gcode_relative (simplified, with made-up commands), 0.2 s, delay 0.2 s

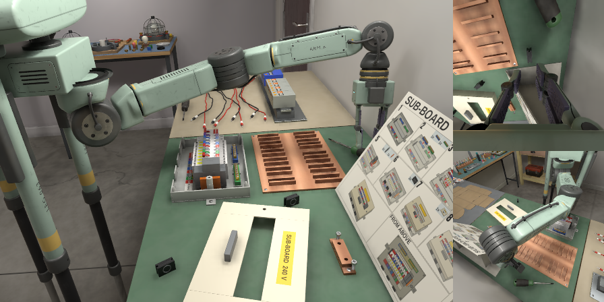R 891 -19 112, -5 -21 -98, 98 -17 -1, 29. Base. Camera 546 -808 527, -1 88 -47, 100 -3 -6

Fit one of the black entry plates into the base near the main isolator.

G91 G1 X-0.1 Y-0.5 Z-9.6
